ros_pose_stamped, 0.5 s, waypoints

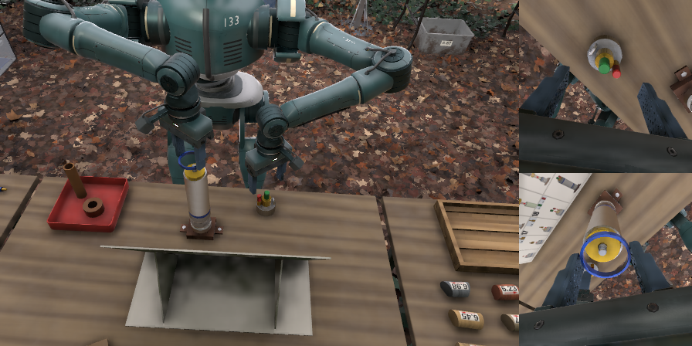R 456 -11 1036, 0 1 -100, -61 -79 -1, 53. L 377 166 876, -1 0 -100, 57 -82 -1, 78. Base. Camera 1058 124 1633, -69 2 -73, -1 100 4
right_pose: {position: {x: 0.4555, y: -0.0109, z: 1.0362}, orientation: {x: -0.946, y: 0.324, z: -0.001, w: 0.005}}
right_gripper: {position: 0.0527}
left_pose: {position: {x: 0.3775, y: 0.1661, z: 0.8760}, orientation: {x: -0.954, y: -0.299, z: 0.006, w: 0.002}}
left_gripper: {position: 0.0778}
base: {forward: 0.0000, left: 0.0000, turn_left: 0.000}

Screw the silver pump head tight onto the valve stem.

right_pose: {position: {x: 0.4523, y: -0.0109, z: 1.0206}, orientation: {x: -0.942, y: 0.322, z: -0.022, w: 0.087}}
right_gripper: {position: 0.0488}
left_pose: {position: {x: 0.3784, y: 0.1690, z: 0.8249}, orientation: {x: -0.954, y: -0.299, z: 0.004, w: 0.006}}
left_gripper: {position: 0.0678}
